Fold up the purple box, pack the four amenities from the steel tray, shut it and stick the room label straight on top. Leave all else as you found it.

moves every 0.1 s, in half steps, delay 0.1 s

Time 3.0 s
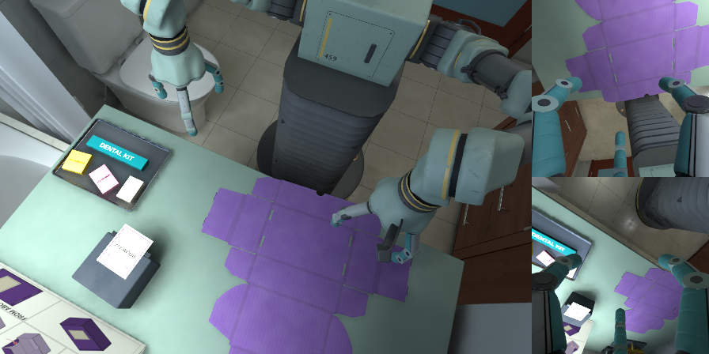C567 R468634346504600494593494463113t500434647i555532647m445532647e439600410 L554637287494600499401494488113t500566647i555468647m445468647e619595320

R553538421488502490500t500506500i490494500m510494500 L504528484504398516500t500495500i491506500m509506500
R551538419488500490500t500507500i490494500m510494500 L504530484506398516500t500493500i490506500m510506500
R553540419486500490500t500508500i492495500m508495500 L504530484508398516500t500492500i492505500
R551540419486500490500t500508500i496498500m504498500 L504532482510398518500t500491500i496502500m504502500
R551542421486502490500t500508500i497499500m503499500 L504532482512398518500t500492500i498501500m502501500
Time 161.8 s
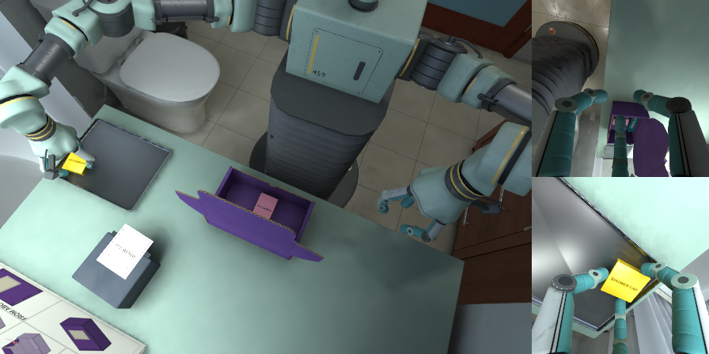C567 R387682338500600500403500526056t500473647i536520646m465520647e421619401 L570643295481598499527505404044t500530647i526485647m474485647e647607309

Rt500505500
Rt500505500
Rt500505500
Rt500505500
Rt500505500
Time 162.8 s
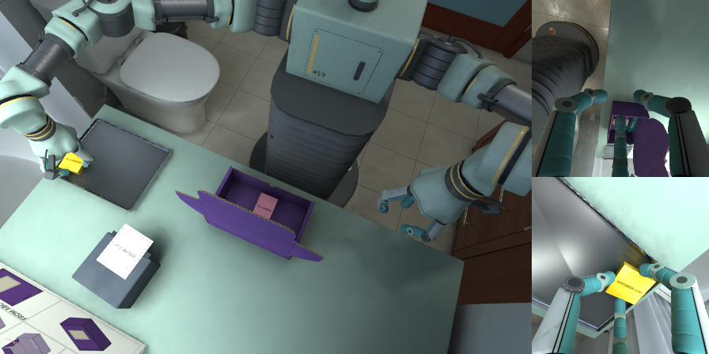C567 R387682338500600500403500526044t500484645i533518646m468517646e421619401 L570643295481598499527505404044t500530647i526485647m474485647e647607309

Rt500512494m518491494
hold
Rt500506497i480494494m519495494
Rt500505498m520496494
hold
Ri479495494m520497494
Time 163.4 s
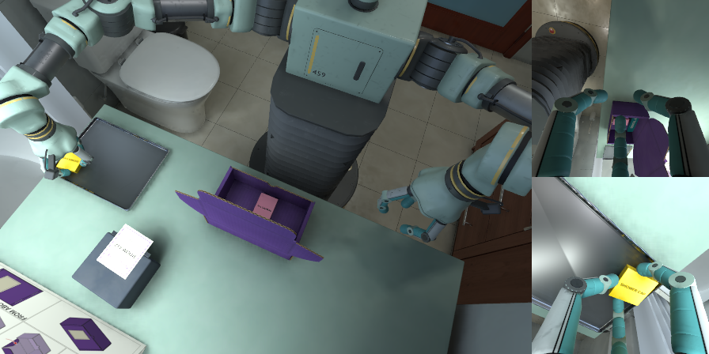C567 R387682338500600500404500526039t500489643i533515646m469514645e421619401 L570643295481598499527505404044t500530647i526485647m474485647e647607309

Rt500505498
R502494502
R502484502t500504498i479495494m521497494
R502464502
R502426502i478495493
R508392502500502500500t500503498
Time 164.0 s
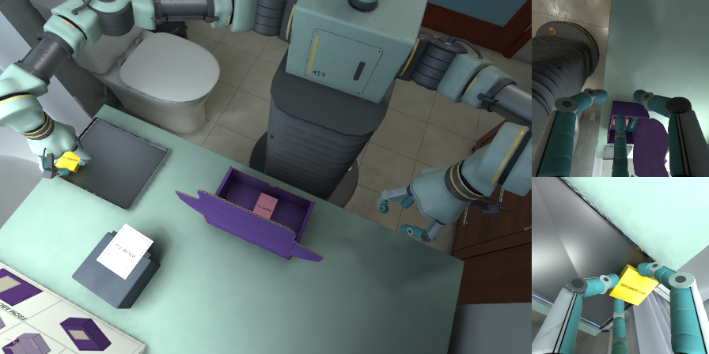C567 R387676338500600500403500526039t500489643i533516646m469515645e421617401 L570643295481598499527505404044t500530647i526485647m474485647e647607309

R534380498500512500500t500503499i478496494
R568388493500524500500t500502499m522497493
R606418490500540500500i478496493
R630448488500552500500
R644474486500562500500
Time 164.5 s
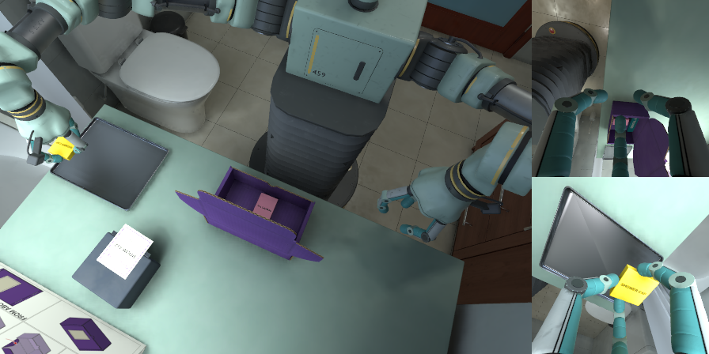C567 R400659337500600500409500542039t500489643i533516646m469516645e424607403 L570643295481598499527505404044t500530647i526485647m474485647e647607309

R650486484500566500500t500501499i478497493
R652490484500568498500
R652492484500568498500t500501500e510490482
R652492486500568498500t500501500m522497493
R652492486500566498500i477497493
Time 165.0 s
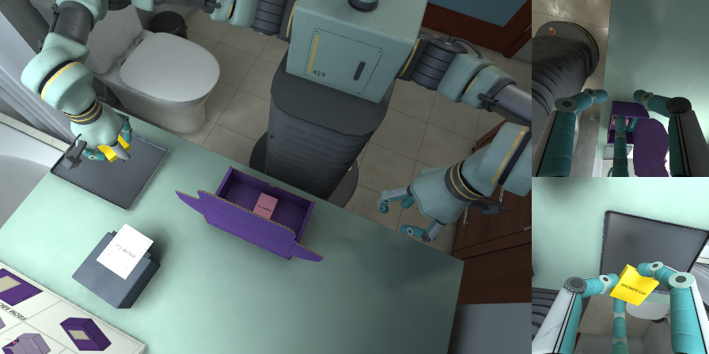C567 R431658333500600500439500580039t500488644i533516646m469516645e425605404 L570643295481598499527505404044t500530647i526485647m474485647e647607309

R652492484500566500500m522498493
R652494484500568498500t500501500i477498493
R652494482500568498500t500500501
R650494482500568498500
R650494476500568500500
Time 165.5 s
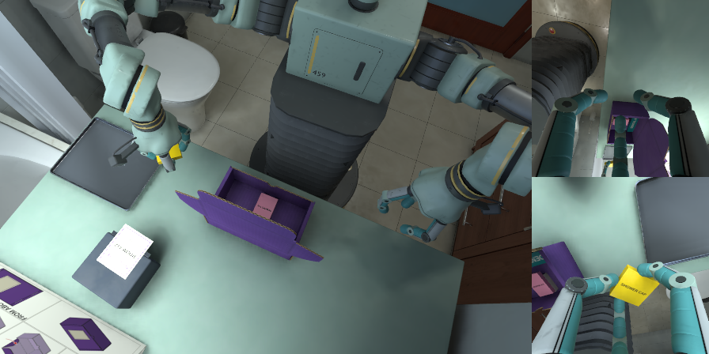C567 R457657329500600500475500597040t500488644i533516646m469516645e429603394 L570643295481598499527505404044t500530647i526485647m474485647e647607309

R648496468500568500500
R643498456500568498500
R641500446500568498500t500500499
R637502438500568498500m522499493
R633504432500564500500t500507495i482492494m517492494
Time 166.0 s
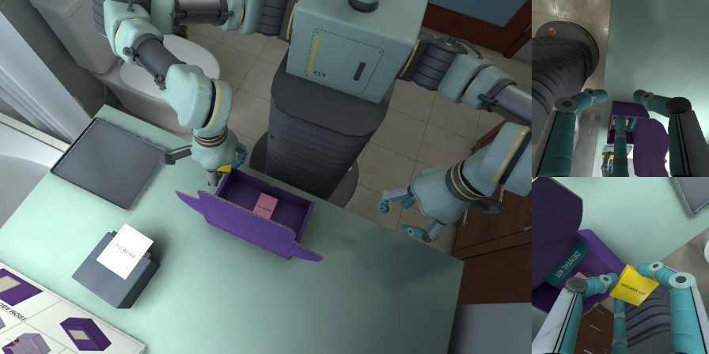C567 R485657321500600500520500598040t500488644i533516646m469516645e440602375 L570643295481598499527505404044t500530647i526485647m474485647e647607309

R627512430498548500500
R613518432498530500500m518492494
R581516451t500505497i481494494m519494494
R546510473
hold
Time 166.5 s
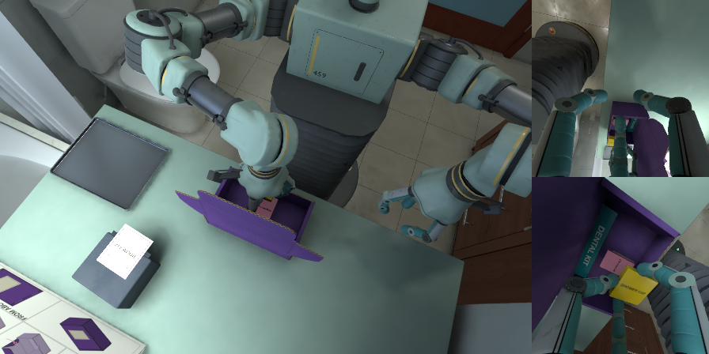C567 R505659309499600500540500591039t500489643i533515645m468515645e456603359 L571643295481598499527505404044t500530647i526485647m474485647e647607309

Ri481494495
hold
hold
Rm519495494
hold
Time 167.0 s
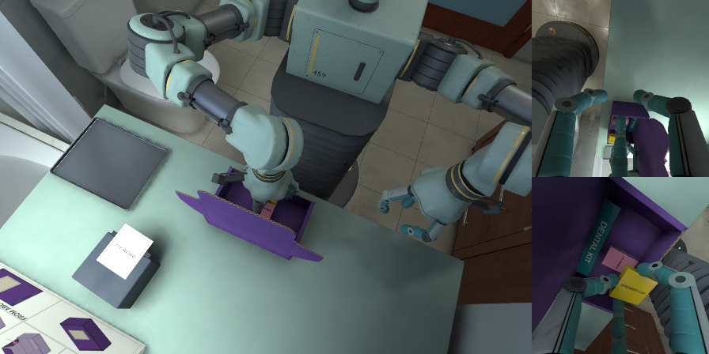C567 R505660308500600500541500591039t500489643i533515646m468515645e456604358 L571643295481598499527505404044t500530647i526485647m474485647e647607309

R496498502t500505498
Ri480494494
Rm520495494
hold
Ri480495494
hold
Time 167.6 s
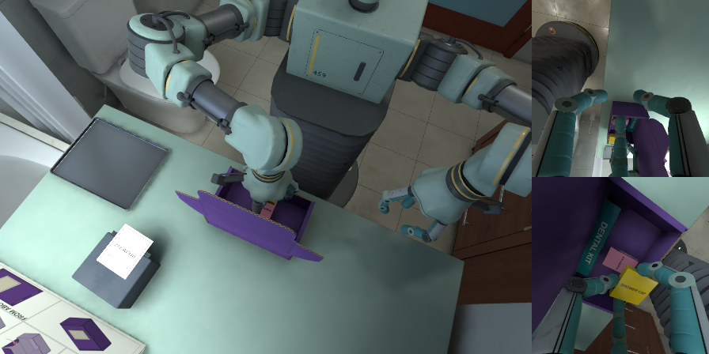C567 R505660308500600500541500591039t500489643i533515646m469515645e456604358 L571643295481598499527505404044t500530647i526485647m474485647e647607309

hold
R496540494492500502500
R492578486484500506500
R492590486484500506500m520496494
R494570490
R498540496
R500522500t500503498i485495496m515495496
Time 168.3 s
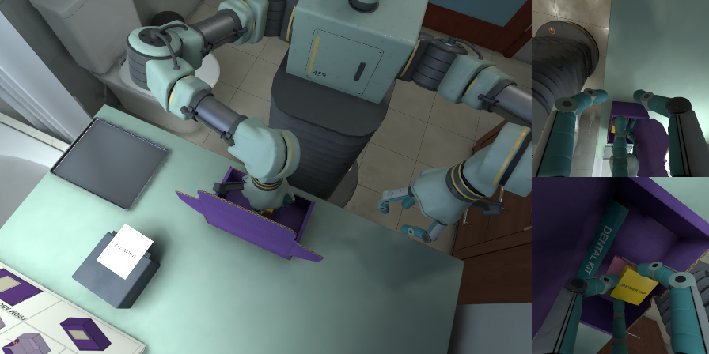C567 R504672305497600493541508591039t500489643i533515646m469516645e453611357 L570643295481598499527505404044t500530647i526485647m474485647e647607309

Rt500501499i495499499m505499499
Rt500499500i501500500m499500500
Rt500498500i502501500m498501500
Rt500497500i502502500m498502500
Rt500496500i503502500m497502500
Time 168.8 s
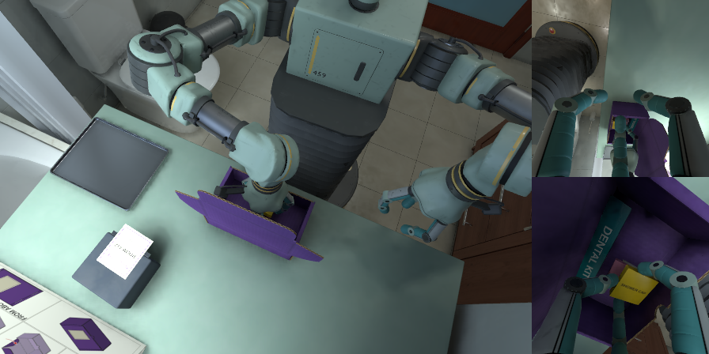C567 R504674305497600493541508591043t500487643i536516646m466516646e453613357 L571643295481598499527505404044t500530647i526485647m474485647e647607309

Rt500477503i509508501m490508501
Rt500474503i508508501
Rt500479502i504506500m495505500
Rt500490501i499501500m501501500
Ri496499500m504499500
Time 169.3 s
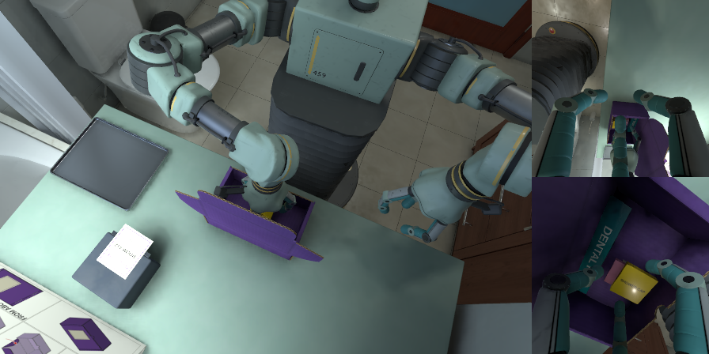C567 R504674305497600493541508591076t500460646i543524646m458524646e453613357 L571643295481598499527505404044t500530647i526485647m474485647e647607309

Rt500498500i495497500m505498500
R500496504i495497500m504498500
R500484504t500499500
R500466508i498499500
R502428520
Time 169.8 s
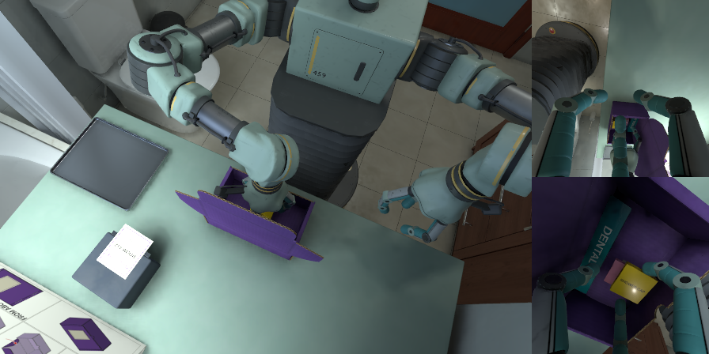C567 R504674305497600493541508591070t500458646i537521647m463522646e453612357 L571643295481598499527505404044t500530647i526485647m474485647e647607309

R502396534t500504500i496498500m503498500
R491376544498496500500t500512500i489494500m510494500
R475376548498488498500m510494500
R461394547496464494500t500502499i496498499m504498499
R451412543492440490500t500507498i490495497m510494497
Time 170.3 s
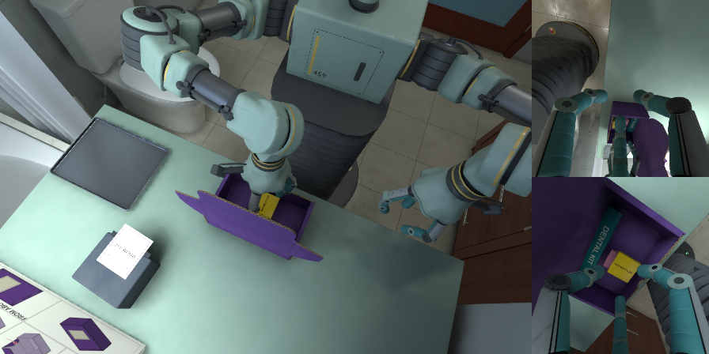C567 R502654311497600491538509592049t500468647i528516647m471517647e451599365 L571643295481598499527505404044t500530647i526485647m474485647e647607309

R445430539490420488500t500502500i498499500m502499500
R439442537488410488500t500508499i492495498m508495498
R435448537488406488500t500499501i502501501m498501501
R433452537488406486500i502501501m498501501
R431454537488406486500
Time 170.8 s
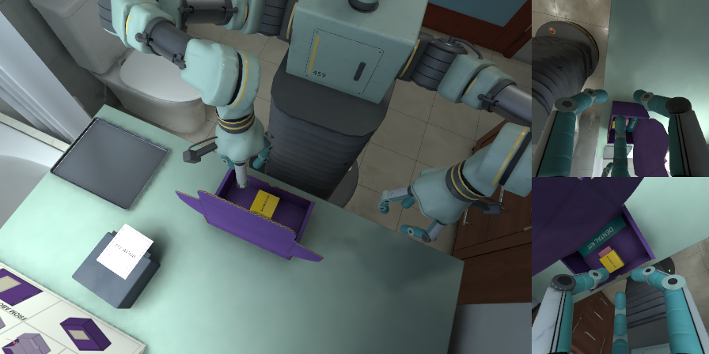C567 R492642318511599487487515598038t500472646i523513645m476513645e439598380 L570643295481598499527505404044t500530647i526485647m474485647e647607309

R434458533488410486500i502501501
R450470525492434490500
R472482516494460496500
hold
hold
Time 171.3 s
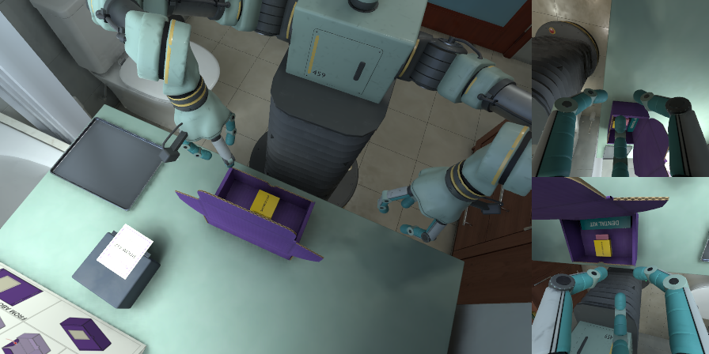C567 R482635323524597489445523581043t500470646i526515647m474515646e434599388 L570643295481598499527505404044t500530647i526485647m474485647e647607309

hold
hold
R464486487502502500500 L480476494494532502500
R430472469 L460458485490562504500
R403460445504504498500 L434446473486588506500
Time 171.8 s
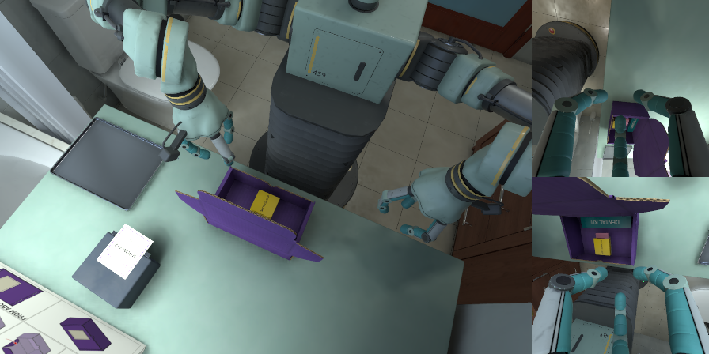C567 R478634322523597490444522580043t500470646i526515647m474515646e434598388 L568640294480598500515503401044t500530647i526485647m474485647e645605309

R399460427 L418450467484598506500
R419484409 L407456461482600508500
R445508403502502500500 L405462461482602508500
R473520424 L405464461482602508500
R489516456 L405466459482602508500
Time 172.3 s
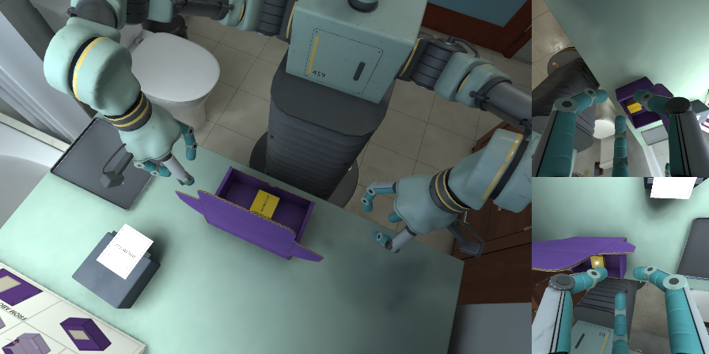C567 R464632305525596492446521581043t500470646i526515647m474515646e442596378 L551632287477597504452492413044t500530647i526485647m474485647e628598306

L405470459482602508500
L403478459482604508500
L407502457482604508500
R502502502 L415528457482598508500
R510530498 L436562471488572506500
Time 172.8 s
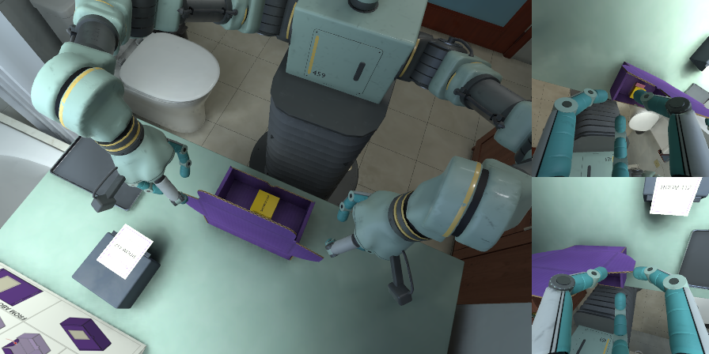C567 R463633303524597491446521582043t500470646i526515647m474515646e443596376 L534629279477597510411483458044t500530647i526485647m474485647e605595305

R520560494 L456582487492542504500
R522572496 L474580500
R520562498t500504500i496498500m503498500 L484564508t500496500i496502500m504502500
R514538500m504498500 L492538508t500495500i495502500m504503500
Rt500504500i496497500 Lt500495500i495503500m504503500
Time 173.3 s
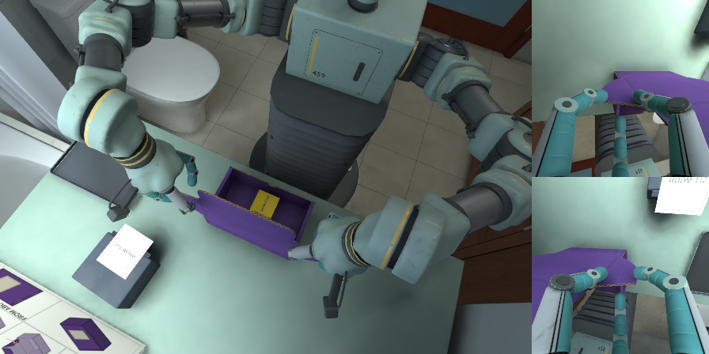C567 R466644302524597492446521582038t500473646i523513647m476514646e439603375 L526644277477597511404480482038t500527647i523487647m477486647e601603302

Rt500504500i496497500m504498500 Lt500495500i495503500m505503500
Rt500504500i496497500m504498500 Lt500495500i495503500m505502500
Rt500504500i495498500m504498500 Lt500495500i495503500m505502500
Rt500504500i495498500m504498500 Lt500495500i495503500m505503500
Rt500504500i495498500m504498500 Lt500495500i494503500m505503500
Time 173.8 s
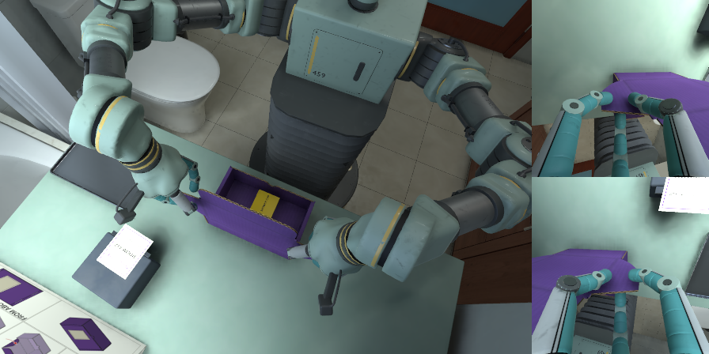C567 R466645302524597491446521582026t500479646i517510647m482511646e439603375 L526645277477597511404479482023t500519647i517491647m483490647e601603301

Rt500504500i495497500m504498500 Lt500495500i494503499m505503500
Rt500504500i495497500m504498500 Lt500495500i494503499m505503500
Rt500504500i495497500m504498500 Lt500495500i494503500m505503500
Rt500504500i495497499m504497500 Lt500495500i495502500m505503500
Rt500504500i495497499m504497500 Lt500495500i495502500m505503500
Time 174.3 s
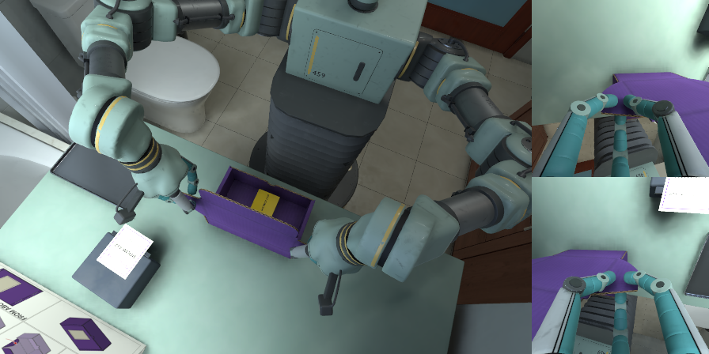C567 R466645302524597491446521582012t500485646i510506647m487508647e439603375 L526645277477597511404479482007t500512647i510495647m490494647e601603301

Rt500504500i495497500m504497500 Lt500495500i494503499m501501499
Rt500504500m504498500 Lt500498499i496502498m504502498
Rt500504500i495497500m501500500 Lt500495497i492504495m510506494
Rt500504500i496498499m500500499 Lt500492495i488506492m515509491
Rt500505500 Lt500490494i487506491m516510489
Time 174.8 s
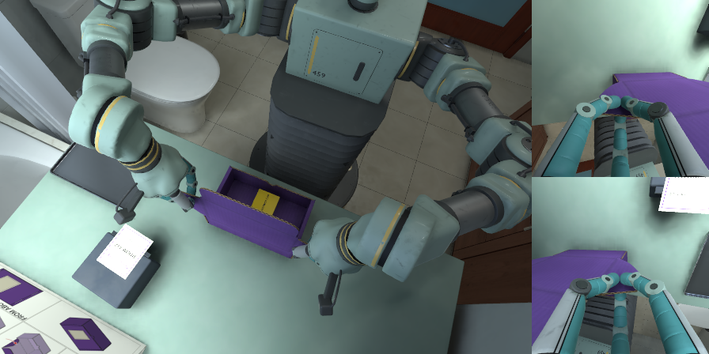C567 R466645302524597491446521582004t500491647i507503648m489506647e439603375 L526645277477597511404479482002t500509646i507497646m491495647e601603301

Rt500505500 Li487505492m516510490
Rt500503498i493496496m506497497
Rt500506495i488493492m512493494 Lm515509491
Rt500510493i483490489m516491491
R502498504500504500500t500506496i488493493m510494495 L502496502500498500500
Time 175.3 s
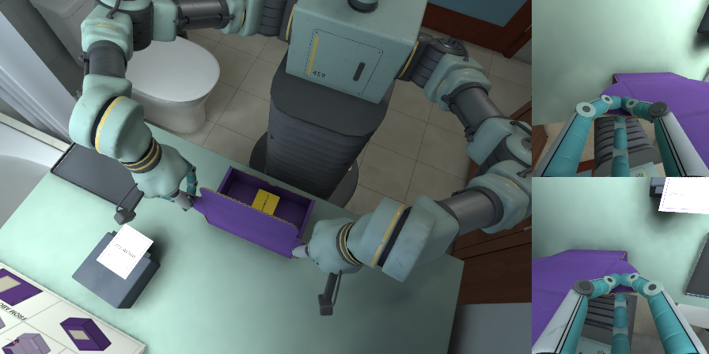C567 R466645302524597491446521582000t500493646i506503647m490505646e439603375 L526645277477597511404479482000t500508646i507498646m492495647e601603301

R504496506500516500500 L504496506500484500500
R506496512500532500500 L504496512500468500500
R510496514500544502500 L506496518498456500500i487504493m515510490
R512496516500552502500 L504498520498450500500
R514496516500554502500 L504498520498448500500
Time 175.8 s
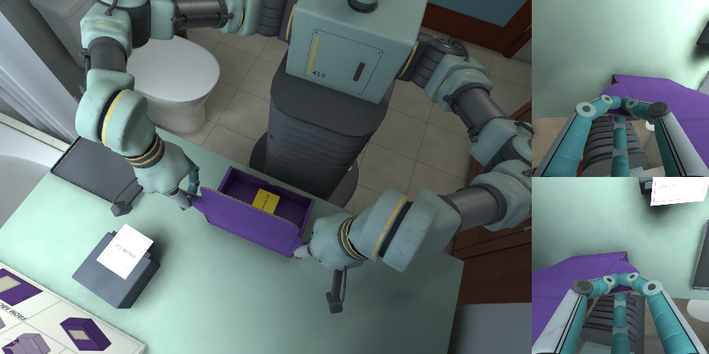C567 R467645303522597487463520591001t500492646i506502647m491506646e437604378 L527645278476597506409480464000t500508645i507498646m492494647e605603301

R516496514500554500500t500508496i486494492m510494494 L502496520500446500500i486503493m514511491
R518498514500554500500t500509495i484493490m511492493 L500498520500446500500m513512491
R518496512500554500500t500510495i483493489m512491492 L498496520500446500500i485502492
R520498512500554500500m510490493 L496496520500446500500m513513490
R522496510500554500500i482493489 L494496522500446500500i484501492
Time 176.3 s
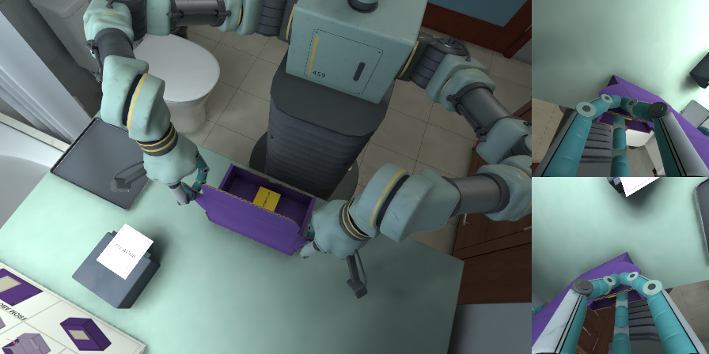C567 R469645306514597480501520598000t500493646i507502647m493507645e435604381 L527644281476597496430480432001t500507645i508498646m493494647e608603301

R522496508500554502500 L492496522500446500500m512514491
R524496506500554502500m508489494 L490498520500446500500
R524496506500554502500 L488498520500448498500i484501492
R524496506500554500500 L488498518500446498500t500491495
R524496504500554500500i482493489 L488496518498446498500e472498500
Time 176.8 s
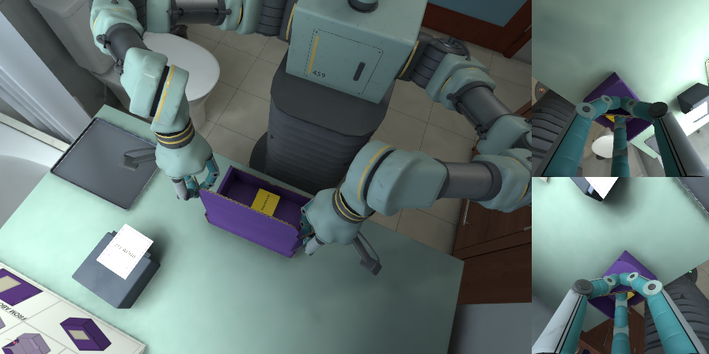C567 R471645307506597477532520592000t500493646i506502647m492506646e435603381 L526645284479597489455480413000t500508645i506497646m492495647e606602302

R522496502500552500500 L488496518498446500500i487507491m515509490e472498500
R522496500500552502500i484492490m510490493 L486496516498448500500
R522498500500552502500 L486498516500448500500
R522498498502554502500m513492492 L486498514500448498500
R522498498500554500500 L484498514500446498500
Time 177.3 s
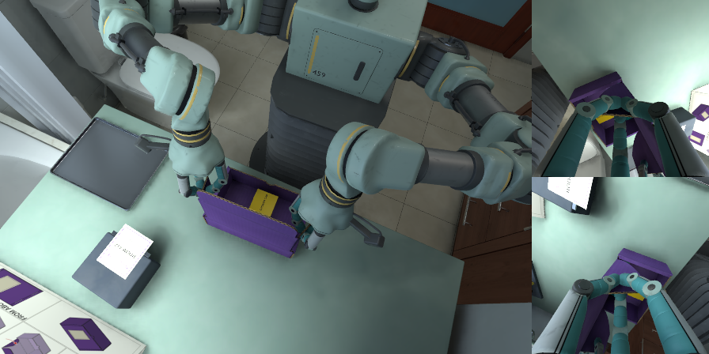C567 R474645307497597476562520575000t500492646i505502647m491505646e438601378 L524644286485597482488480403000t500508646i507498646m492495647e602600302

R522496498500554500500 L484496512500446498500
R522496496500554502500 L484496510498446498500
R522496494502554502500 L484496510498446500500
R522496492502552502500 L484498510498446500500
R520496492500552502500 L482498508500446500500
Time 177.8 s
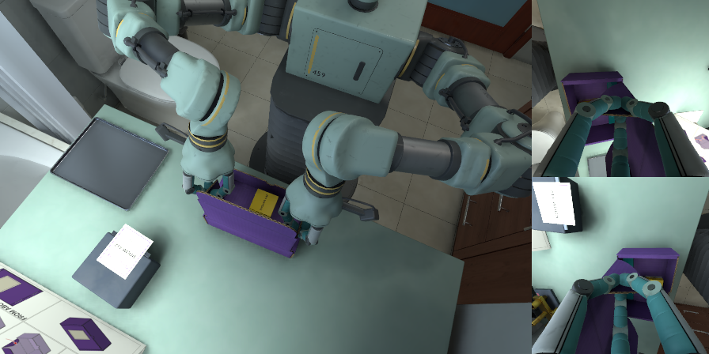C567 R478644306487597480587520545000t500492646i505502647m491505646e443598373 L521644288494597477527479406000t500508646i506498646m492495647e595598304

R520496492500550502500 L482498506500450498500
R514498494500538500500 L486498504500464498500
R510498496500522500500
hold
hold
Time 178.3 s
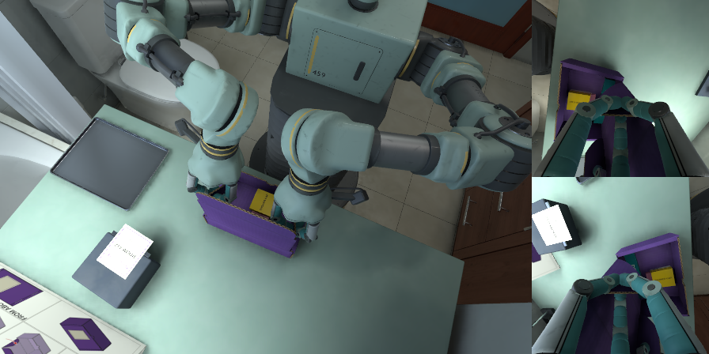C567 R479645305483597483594521527000t500492646i505502647m491505646e447597370 L519645288500597477545479413000t500509646i506498645m492496647e589597306

hold
hold
R502496504500486500500t500508495i487494491m510494493 L502496504500512500500t500493496i490504494m512507492
R500496506500474500500t500497498i500501496m500500497 L506496504500526500500t500503499i501498498m501500497
R496496508500464500500t500485500i514510499m489507500 L510496502500536502500t500515501i513490501m489493500
R494496510500460500500t500482501i518513500m485509501 L514496502500540502500t500518501i517488501m485490500
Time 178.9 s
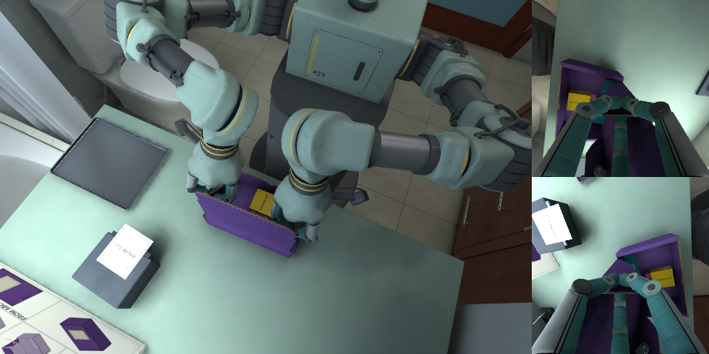C567 R479645305484597482592521533003t500489645i506502645m490505645e446597371 L519644288498597477539479411004t500511645i508498645m490496646e591597305

R492498510500458498500t500482501i519513502m486509502 L514498500500542502500t500517501i518487502m485490501
R492498508500458498500t500491500i514510501m492505501 L516498498500542500500t500508500i513490501m491495501
R490498508500458498500t500498500i509507500m497502500 L514498498500542500500t500502500i509492500m497498500
R490490508500458500500t500497500i508507499m496502500 L514490498500542500500t500503500i508493500m496498500
R490456516500456500500t500495500i509507499m494503500 L520456504500544502500t500506500i509493499m494497500
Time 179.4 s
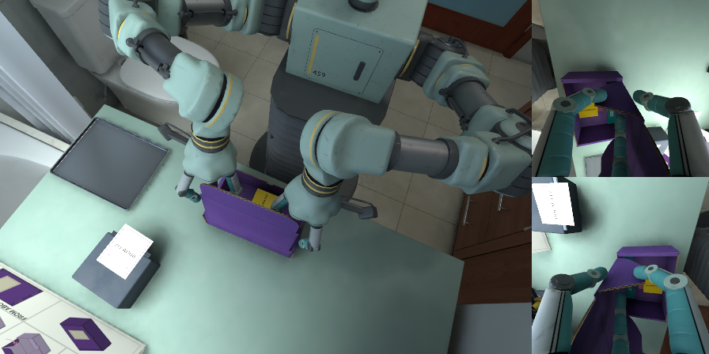C567 R477644306491597479578520559046t500470647i530517646m475515646e442599375 L522644287491597478511479403046t500529647i530482646m475486646e597598304

R486420522500458496500 L528420506504542504500
R464416511504484478500t500497500i503502500 L534416482518516514500i501499500
R440436491507516458500i496497501 L537436449538484523500i496503501
R416466469515542440500i494496501 L539468417554458529500i495504501
R405488457517556432500 L537490401562444533500i496503500
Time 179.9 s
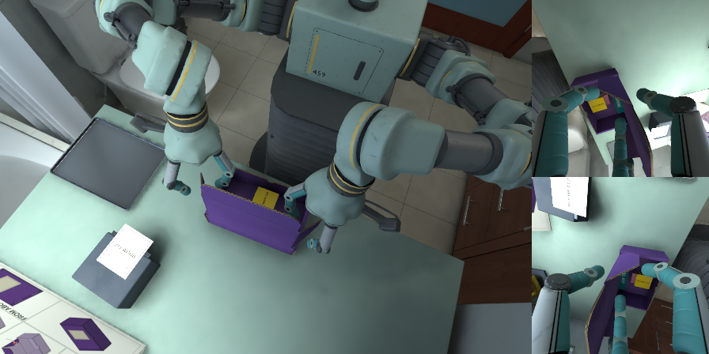C567 R470632307509598481576506564056t500465646i533520646m470517647e439597380 L527632283480598493506494400056t500535647i533481647m470483647e604597304

R409512457519560430500i497498500 L533512404565440535500
R423534465519562430500 L531534420565438535500
R450560479519562430500 L521560448563438535500i499501500
R474576490517558434500 L514576474560442533500
R490564498513544452500 L506564490544456525500
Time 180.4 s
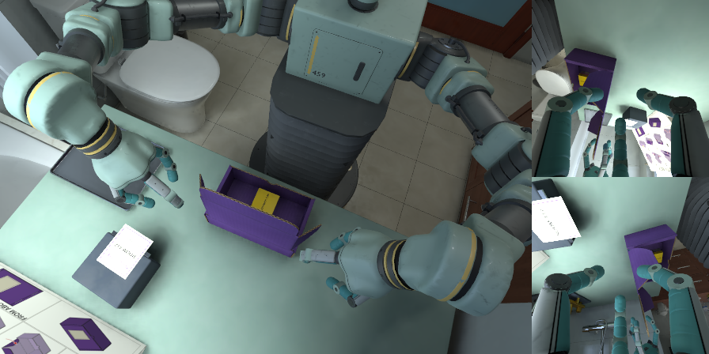C567 R457638300543588482588464532054t500465646i530518647m470517647e434611378 L531638269457588519537536414054t500535647i531482646m470483647e610612298

R498538502508526472500
hold
hold
hold
hold
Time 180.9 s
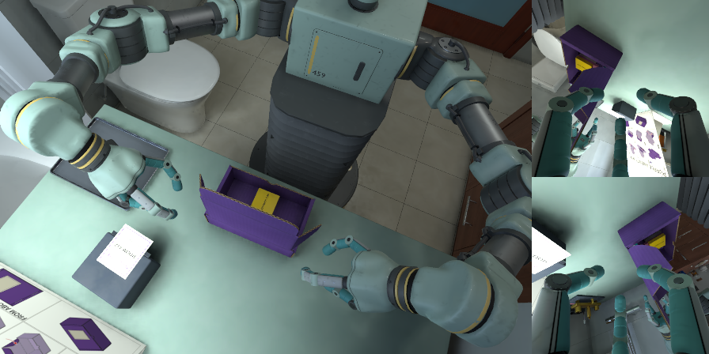C567 R457644300555581479584448517054t500465646i530518647m470517647e431618380 L531644268447581525545552428054t500535647i530483646m470483647e614620296

hold
hold
R504498502
R506498502 L500500504
hold
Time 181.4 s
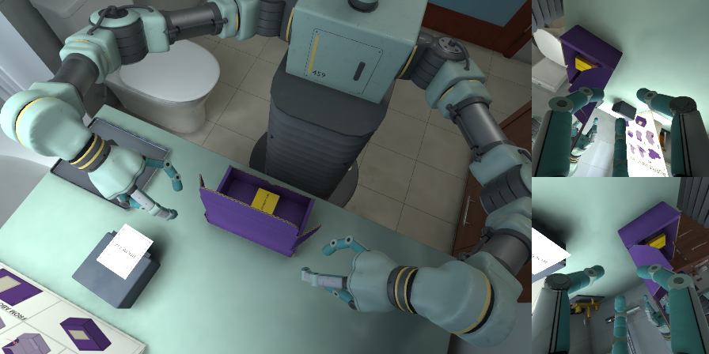C567 R457644299555581479584448517054t500465646i530518647m470517647e431618380 L531644268447581525545552427054t500535647i530483646m470483647e614620296

hold
hold
R502498502
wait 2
R512500504494498492500 L496498512502500508500
R524500506488498486500 L490498524502500516500
R532500510484498480500 L486498532502498524500
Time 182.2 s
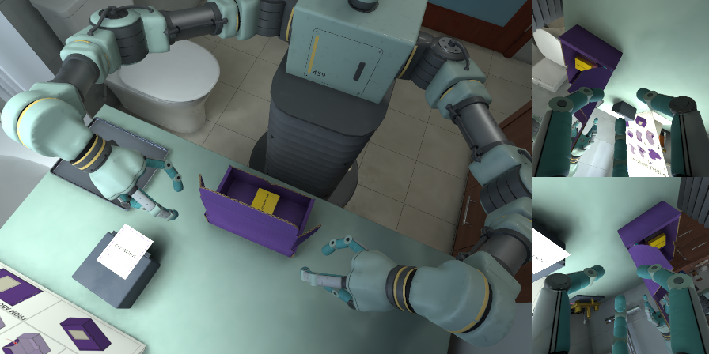C567 R458645299557579478582446518054t500465646i530518647m470517647e430619380 L530645269445579525544554428054t500535647i530483646m470483647e615622296

R536498511482498478500 L485496538504498528500
R544498515484498474500 L483498544506498532500
R552500519484500470500 L481500552510500534500
R554502515486500466500 L475502550513500536500
R554502507485500464500e486546514 L471502544515500536500e510580500
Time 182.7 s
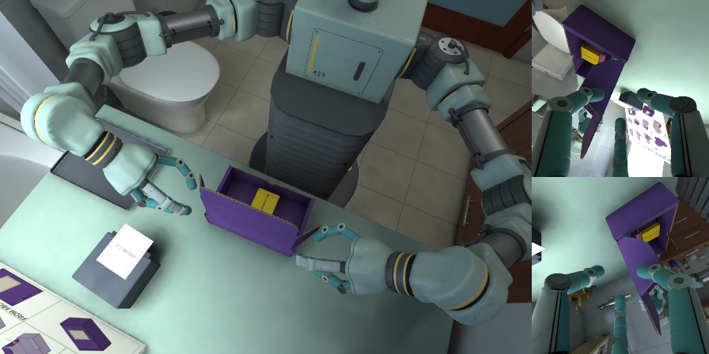C567 R467645301569565470572436526054t500465646i530517646m470517647e425629386 L525644277430565528532564431054t500535647i530483646m470483647e622633296

R550500497485500464500e494560504 L464500533515500536500e496582500
R546500489486500466500 L460500523514500534500e486572500
R536500493490500474500 L470500518510500526500i499498501e486554500
R524500500t500502500i497501500m502499500 L482500516t500497500i497499501m502501500
R516498504t500504499i494499499m506497499 L492498514t500496499i494501499m506503498
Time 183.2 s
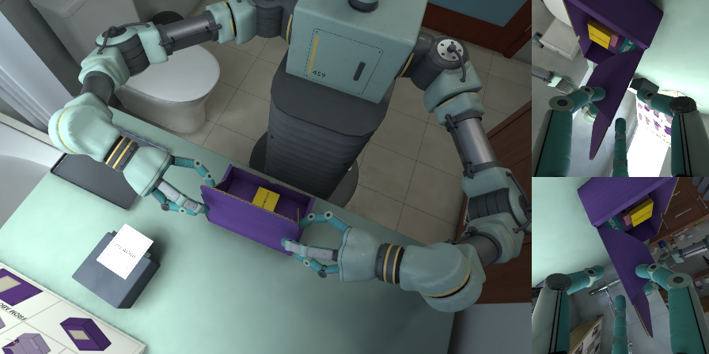C567 R474645300580549466559425531053t500465646i531516646m470517647e424638388 L519644282419549533519575436053t500535647i531485646m470483647e622645296

R512498502498500498500t500509498i488495497m512493497 L496498510t500491497i488505496m512507496
R510498500t500514496i483491494m517490493 L494498506t500486495i482509493m518510493
R510498496t500512497i484492495m515492494 L492498504t500488497
R510498496t500506498i490496497m509496497 L492500502t500498500i495501499m505502499
R510498496t500505499i493497498m506498499 L492498504t500505502i503497502m496497502
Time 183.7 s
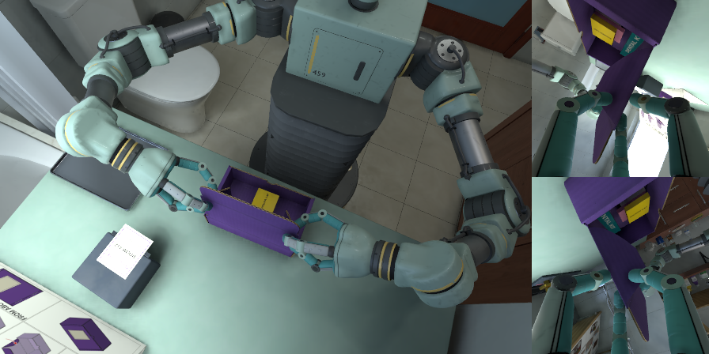C567 R476645300581547466557424532022t500479643i517509643m484508642e424639387 L518644283418547533518575437023t500521643i518491642m484492642e621646296

R510498496t500505499i492497498m506498499 L492498504i503497502m496496503
R512498496t500505499i492497497m507498498 L490498504i503497502m496497502
R512498496t500505499i491496497m507498498 L492498504m499498501
Rt500507498i489495496m509497497 L492498502
Rt500507498i488495495m509496497 L496496502500500500500
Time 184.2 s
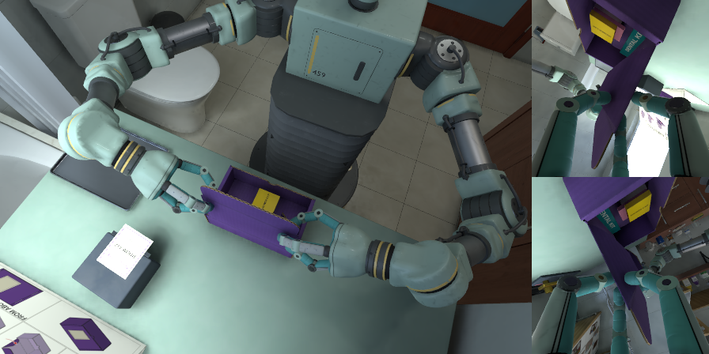C567 R478645299581547465557424532013t500484643i513506642m489505641e425639386 L516645283418547533518575437034t500526645i522488645m480489644e620646296

R506496500t500507498i489495495m509497497
Rt500504500i492497497m506499499
Rt500500502i497499500m501502502
R502498502t500496502i500501501m497505503
Rt500495502i502502502m496505503
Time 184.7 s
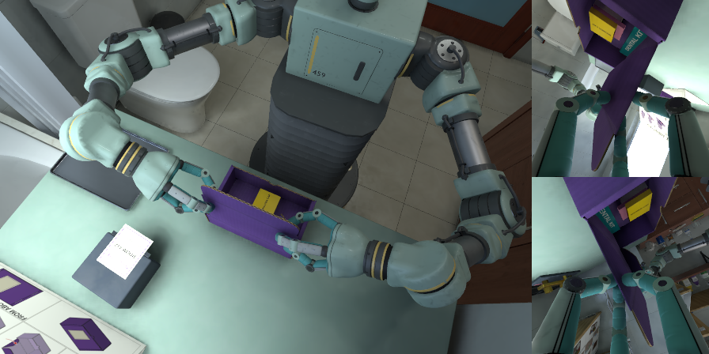C567 R478645299581547465557424532007t500487643i511505643m491503642e425639386 L515644283418547533518575437034t500527645i523488645m480488645e620646296

Rt500495502i502502502m496506503 L502498502
Ri502502501m496505502
R504498502t500497501i502502501m496504502
R506496500i502502501 L500498502i498500499
R508494500t500501500i498500500m501500500 L498498502t500499500i497501499m502501499
